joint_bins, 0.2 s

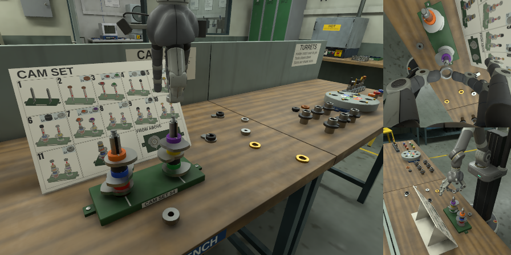R joints -7 23 24 94 -32 76 44, 562 233 225, 1 -1 -100, 85 -53 1, 22, tips 0 -26 158, 30 95 176, 0 20 160, -30 95 176. Torso joints 769. Camera 206 516 362, 65 -63 -43, -68 -73 3

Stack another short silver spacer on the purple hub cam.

127 132 127 134 130 116 134 13 128 128 128 128 128 128 128 128 128 128 128 128 128
